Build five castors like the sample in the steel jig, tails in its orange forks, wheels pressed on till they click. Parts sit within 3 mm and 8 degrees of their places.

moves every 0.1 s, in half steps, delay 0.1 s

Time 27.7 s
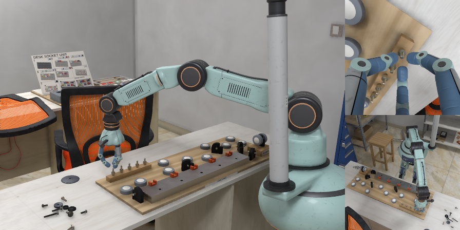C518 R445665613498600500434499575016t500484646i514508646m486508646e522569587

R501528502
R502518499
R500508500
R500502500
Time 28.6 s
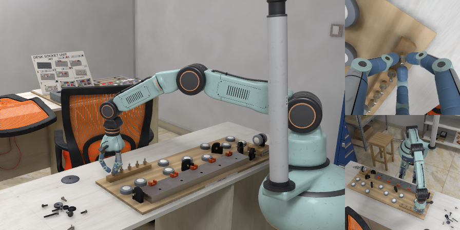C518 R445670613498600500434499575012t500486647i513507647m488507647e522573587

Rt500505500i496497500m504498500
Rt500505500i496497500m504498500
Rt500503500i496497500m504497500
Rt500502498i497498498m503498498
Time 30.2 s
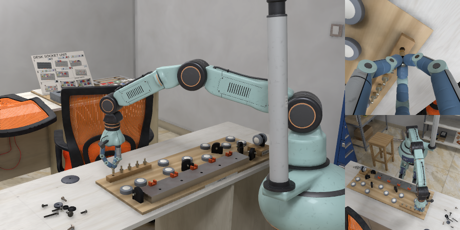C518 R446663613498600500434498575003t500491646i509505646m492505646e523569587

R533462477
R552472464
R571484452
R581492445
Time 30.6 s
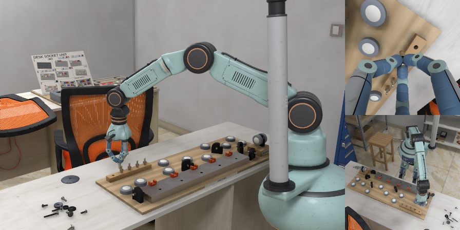C518 R457656605498600501434498575003t500491646i509505646m492505646e529549584

R586496441
R588498437
R589500439
R586502441
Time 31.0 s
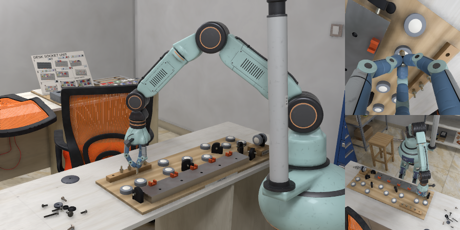C518 R474656593498600501434498575003t500491646i509505646m492505646e536536580

R577508447
R565514454
R546522469
R531528480
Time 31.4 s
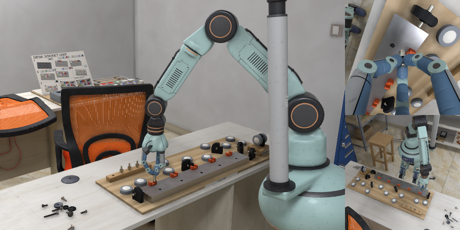C518 R489658582498600501434498575003t500491646i509505646m492505646e542527575

R515524489
R503518497
hold
R500502500
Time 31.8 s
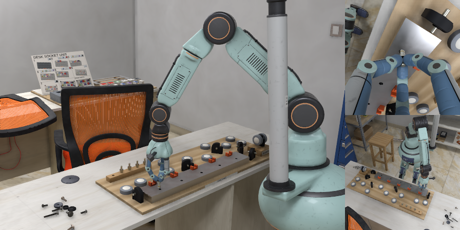C518 R492663581498600500434499575003t500491646i509505646m492505646e541528575

R500500500
hold
R501500502
R503502503505498502500
R506506504508498503500
R505508502506500504500
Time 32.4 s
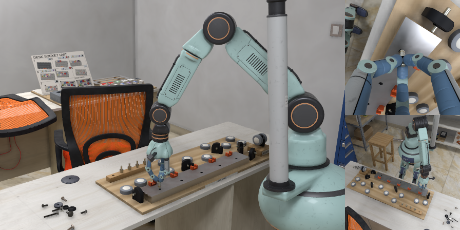C518 R493663581498600502434497575003t500491646i509505646m492505646e541528575

R503508501
R501510502
R501512502
R500512500
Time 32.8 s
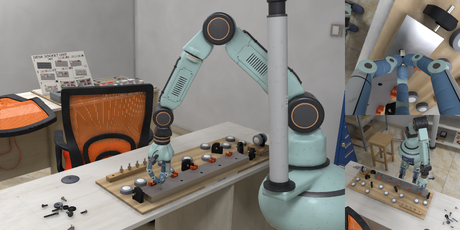C518 R493665581496600505434494575003t500491646i509505646m492505646e540529574

R500510500
R500510500
R500510500
R500510500
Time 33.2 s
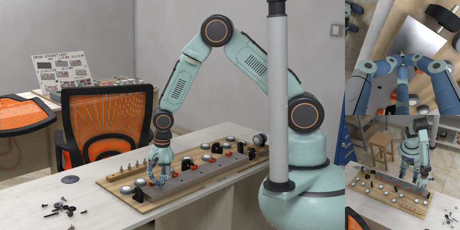C518 R493668581496600505434494575003t500491646i509505646m492505646e539530575

R500512500
R500510500
hold
hold
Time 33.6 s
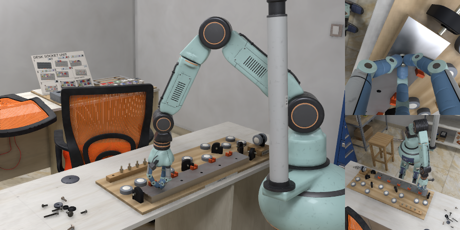C518 R493670582496600505434494575003t500491646i509505646m492505646e538532575

hold
R500500500t500503499i497498499m503498499
R500502500t500501500i499500500m500499500
Rt500498500i502501500m498501500
R500498500t500496500i504502500m497502500
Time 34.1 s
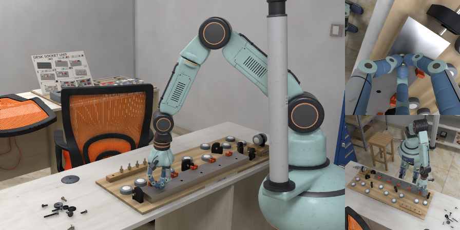C518 R493670582496600505434494575004t500491647i509505647m491505647e538532575

R500492500t500494499i505503499m495503499
R498486501t500495500m496502500
R495476504i502501500
R490470511
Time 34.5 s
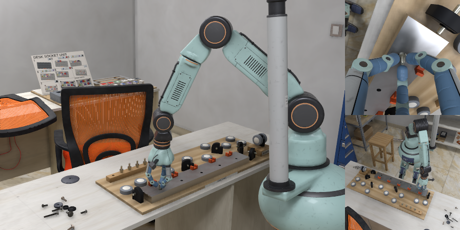C518 R493668582496600505434494575014t500485646i513508646m487507646e538531575

R472470525
R457476541499500498500
R440486557
R427496569497500499500
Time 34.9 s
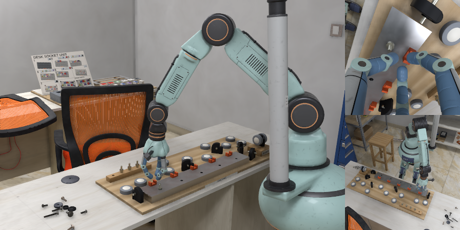C518 R487662587497600504434494575016t500484647i514508646m486507646e540530577

R422500576497500499500
R420500576499500498500
R420502576499500498500
R425502572
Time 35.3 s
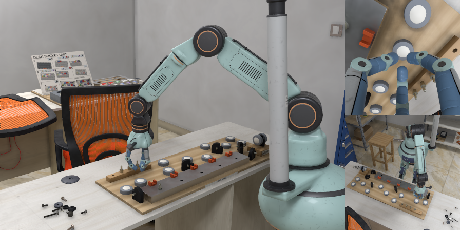C518 R471661603498600502434497575016t500484647i514508646m486507646e534541584

R434502564500500500500
R444504553498500501500
R461504536
R477502523
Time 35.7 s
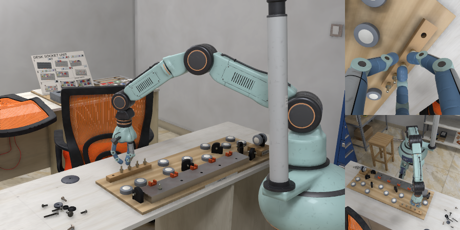C518 R456662617500600501434499575016t500484647i514508646m486507646e527558590

R489502509
hold
R500500500
hold
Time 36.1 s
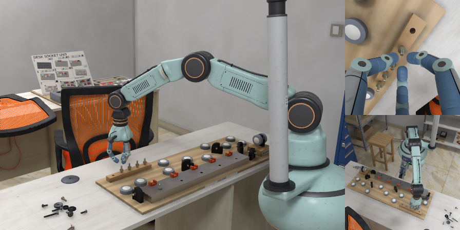C518 R453662620499600501434499575016t500484647i514508646m486507646e526562591

hold
R500508500
R499516498
R499526498
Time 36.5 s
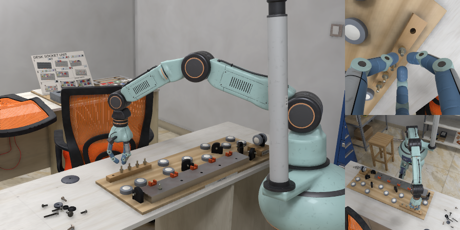C518 R453663620499600501434499575016t500484647i514508646m486507646e526562591

R499532498
R500528500
R500518500
hold
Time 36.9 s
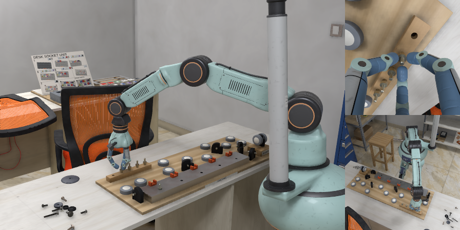C518 R453669619499600501434499575016t500484647i514508646m486507646e525566591

R500502500
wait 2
Rt500505500i496498500m504498500
hold
Rt500505500i496498500m504498500
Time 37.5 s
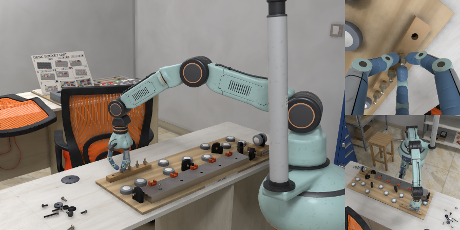C518 R453670619499600501434499575012t500487647i513507647m487507647e525567591

Rt500505500i496497500m504498500
Rt500505500i496497500m504498500
Rt500505500i496497500m505498500
Rt500503498i496498498m504498498
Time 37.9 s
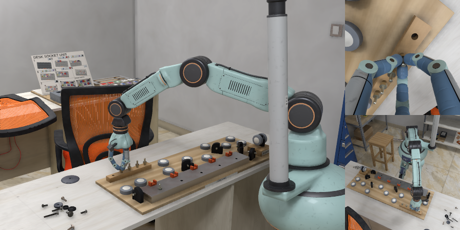C518 R453670619499600501434499575004t500491647i509505647m491505647e525567591

Rt500505496i492496495m508496495
hold
Rm507496495
hold
